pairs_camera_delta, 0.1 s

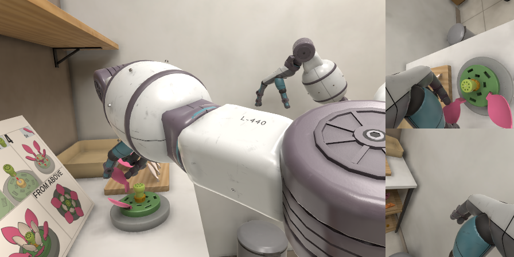R 357 -112 1072, 3 98 21, -66 -14 74, 119, tips 21 -14 152, 30 130 154, 6 130 155. L -195 118 631, -56 79 25, -60 -17 -78, 26, tips 21 -27 153, 22 -90 154, 9 -55 79. Base. Camera 1151, -2 -98 -21

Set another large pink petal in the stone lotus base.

R: position x=+0 y=+0 z=+0 rotation rx=+0.2 ry=+0.1 rz=-0.2 thumb thumb_x=+0 thumb_y=+0 thumb_z=+0 | L: position x=+3 y=+6 z=-15 rotation rx=+0.1 ry=+0.6 rz=-0.1 grip=-16 thumb thumb_x=+1 thumb_y=-11 thumb_z=-2 index index_x=+1 index_y=+11 index_z=-2 middle middle_x=+0 middle_y=+0 middle_z=+0 | base forward=+0 left=+0 turn_left=+0.0
